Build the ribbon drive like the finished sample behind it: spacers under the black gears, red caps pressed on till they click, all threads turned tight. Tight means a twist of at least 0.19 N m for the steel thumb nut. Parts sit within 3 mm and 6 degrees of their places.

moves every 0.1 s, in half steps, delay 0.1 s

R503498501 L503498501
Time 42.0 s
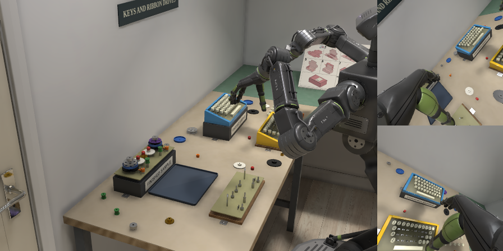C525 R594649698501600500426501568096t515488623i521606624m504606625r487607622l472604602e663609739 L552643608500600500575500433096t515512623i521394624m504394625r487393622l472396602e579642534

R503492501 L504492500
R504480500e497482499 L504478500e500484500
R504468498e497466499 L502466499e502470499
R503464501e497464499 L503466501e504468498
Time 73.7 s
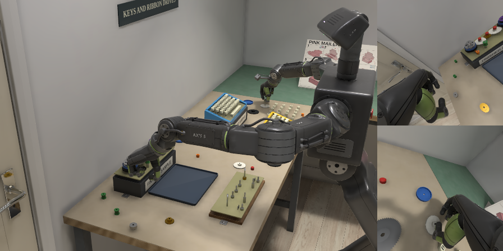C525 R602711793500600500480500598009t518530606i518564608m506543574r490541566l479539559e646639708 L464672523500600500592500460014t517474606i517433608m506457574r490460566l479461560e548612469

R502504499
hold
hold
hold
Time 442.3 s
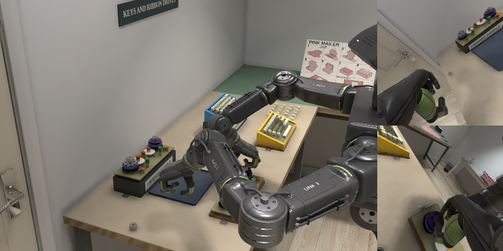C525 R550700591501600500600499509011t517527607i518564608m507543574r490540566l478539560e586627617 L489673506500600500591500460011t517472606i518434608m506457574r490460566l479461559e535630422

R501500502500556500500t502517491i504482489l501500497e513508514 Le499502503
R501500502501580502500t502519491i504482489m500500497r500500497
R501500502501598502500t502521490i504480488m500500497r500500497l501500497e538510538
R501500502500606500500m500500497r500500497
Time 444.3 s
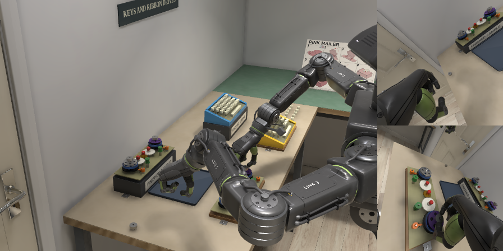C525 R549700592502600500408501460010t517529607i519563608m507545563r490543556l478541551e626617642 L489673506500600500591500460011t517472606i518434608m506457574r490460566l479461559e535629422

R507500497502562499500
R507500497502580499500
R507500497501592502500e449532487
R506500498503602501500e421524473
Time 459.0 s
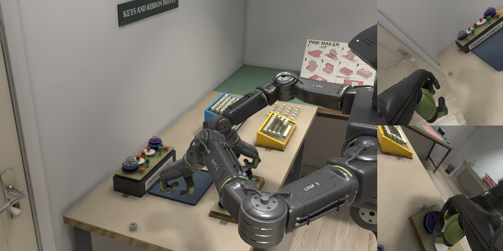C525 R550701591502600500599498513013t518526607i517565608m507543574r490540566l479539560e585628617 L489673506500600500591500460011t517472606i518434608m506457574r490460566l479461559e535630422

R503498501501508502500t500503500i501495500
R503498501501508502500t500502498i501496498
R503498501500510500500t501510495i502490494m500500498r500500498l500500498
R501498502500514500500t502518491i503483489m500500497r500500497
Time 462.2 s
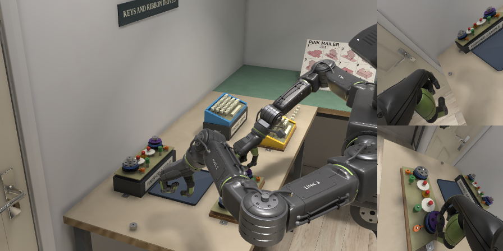C525 R550701592501600500407501464010t515529607i518564609m507545563r490543556l478542551e629624643 L489673506500600500591500460011t517472606i518434608m506457574r490460566l479461559e535629422

R503500503501524497500
R504498505502542499500
R504498505501550502500
R503498503500546500500
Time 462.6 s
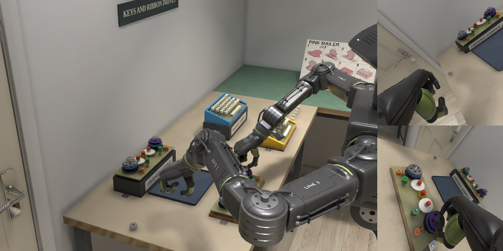C525 R550701592501600500401501484010t515529607i518563609m507545563r490543555l478542550e628626643 L489673506500600500591500460011t517472606i518434608m506457574r490460566l479461559e535629422

R504498500500528500500
R504498498t507520489
hold
hold
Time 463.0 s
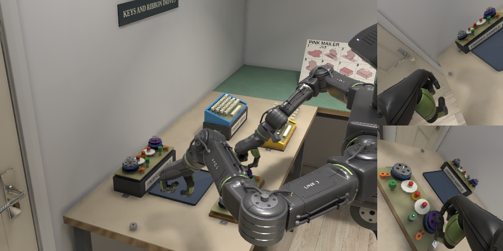C525 R550701592501600500400501500009t514529607i518563609m507545563r490543555l478542550e628629643 L489673506500600500591500460011t517472606i518434608m506457574r490460566l479461559e535629422

R504498498500498500500t504511495i501489494
R504498498500494500500t499500500i500499500
R504498498500492500500t500498500i500502500
R504498498500492500500t499495501i500504500
R502498499500492500500t500492499i499509499m500499503r500499502l500499501
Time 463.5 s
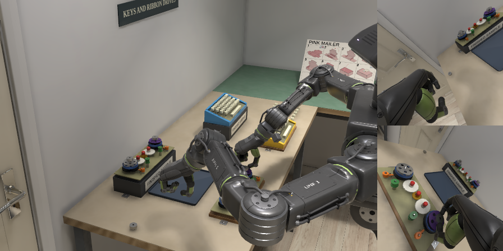C525 R550701592501600500400501496011t514529607i518564609m507545563r490543555l478542550e628628643 L489673506500600500591500460011t517472606i518434608m506457574r490460566l479461559e535629422

R503498501500488500500t502492500i499509499m500499507r500498506l500498505
R503498501500472500500t502497499i499506499m500498507r500499504l500499504e503482501 Le498500501
R502500499500456500500t502500500i499501500m500500506r500497504l501498504
R499498498500450500500i500499500m499500505r500499505l501499504e490464496
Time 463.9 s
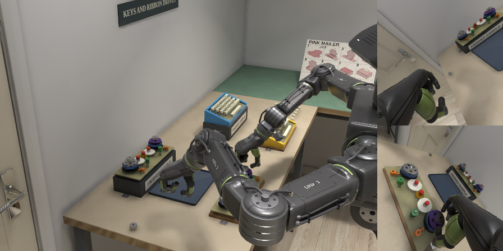C525 R550701592501600500401501484023t515521607i517574608m507543569r490541560l478540554e629626643 L489673506500600500591500460011t517472606i518434608m506457574r490460566l479461559e535629422

R499496498500448500500i500498500l501499504
R500498500500448500500t501500500
R500498500500448500500m500500501r500500502l500500502e493510499
R499498498500444500500e499544503 Le500504500
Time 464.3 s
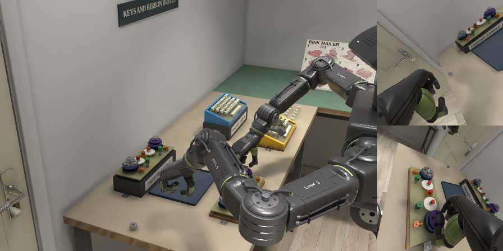C525 R550701592502600500415502448021t516522607i517572608m506543574r490540565l479539558e627620642 L489673506500600500591500460011t517472606i518434608m506457574r490460566l479461559e535629422

R503498497498440501500
R504498498498436501500e487556495 Le497500503
R501498497500424500500
R503500497500412500500
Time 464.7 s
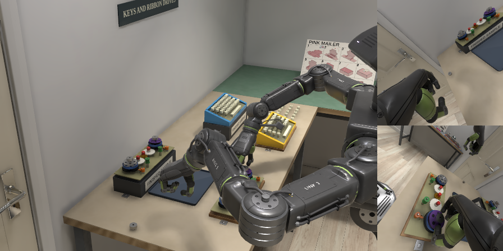C525 R549701592501600500445501417021t517522607i517572608m506543574r490540566l479539560e625630642 L489673506500600500591500460011t517472606i518434608m506457574r490460566l479461559e535630422

R500498496498406501500
R500498496498406501500
R503498497500406500500e423504461
R506498498500412500500
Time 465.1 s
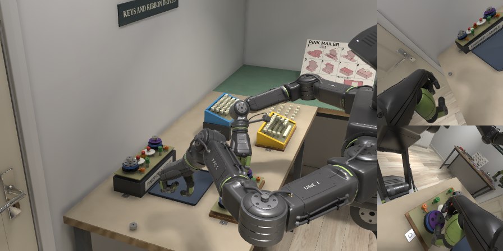C525 R549701591501600500509499400021t517522607i517572608m506543574r490540566l479539560e612636636 L489673506500600500591500460011t517472606i518434608m506457574r490460566l479461559e535630422

R504498498500430500500
R504498498500452500500
R503498501503474501500
R503498501503488501500
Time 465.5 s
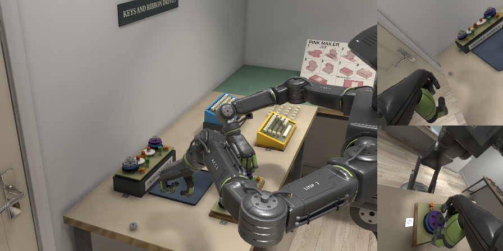C525 R549701591501600499558499418021t517522607i517572608m506543574r490540566l479539560e600636629 L489673506500600500591500460011t517472606i518434608m506457574r490460566l479461559e535629422

R503498503500496500500
hold
hold
R502500499
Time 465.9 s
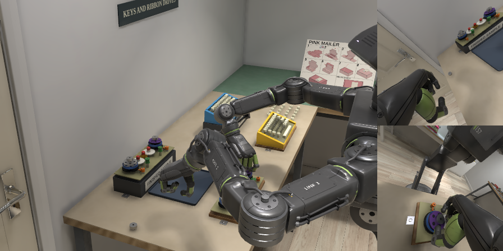C525 R550701591501600500562499422021t517522607i517572608m506543574r490540566l479539560e599636629 L489673506500600500591500460011t517472606i518434608m506457574r490460566l479461559e535629422

hold
hold
hold
R502498499500504500500t501505500i501495500
R499498498500508500500
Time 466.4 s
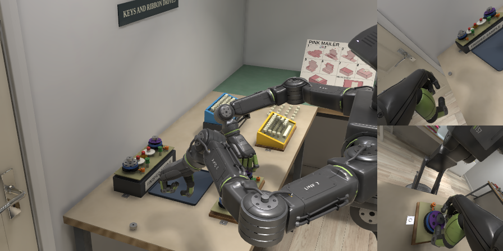C525 R550701591501600500562499422021t517522607i517572608m506543574r490540566l479539560e599636629 L489673506500600500591500460011t517472606i518434608m506457574r490460566l479461559e535629422

R501498497500508500500i500495500e498492501
R502498499500508500500i500495500e501492502
R503498501500506500500t500502500i501495500
R503498501501506502500t499497500i501495500
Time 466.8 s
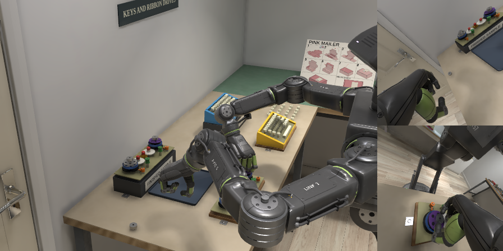C525 R549701590502600500558499418013t518526607i517566608m506543574r490540566l479539560e600635629 L489673506500600500591500460011t517472606i518434608m506457574r490460566l479461559e535630422

R503498501501508502500
R503498501500510500500t500507497i501493496m500500499r500501499l500500499
R503498501500510500500t501516494i502486492m500500497r500500497l501500497
R501498502500510500500t503522491i504482488
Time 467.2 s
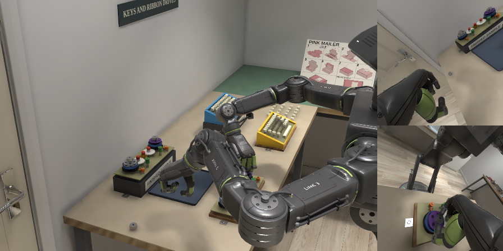C525 R549701590501600500553499415012t517525606i518563608m506543574r490540566l479539559e601635630 L489673506500600500591500460011t517472606i518434608m506457574r490460566l479461559e535630422

R501498502500514500500m500500497r500500497
R501498502500522500500t503521490i504480488m500500497r500500497l501500497
R501498502500538500500m500500497
R500500500500550500500m500500497r500500497
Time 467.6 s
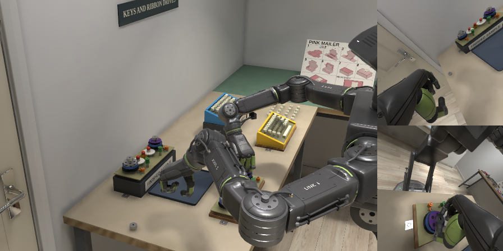C525 R549701591501600500543500410010t515528607i518563608m506543570r491540562l479539556e603636632 L489673506500600500591500460011t517472606i518434608m506457574r490460566l479461559e535630422

R501500502498536501500m500500497r499500497l500500498
hold
R500500500500504500500t508520489i503479487m500500497r500501498l500501498
hold
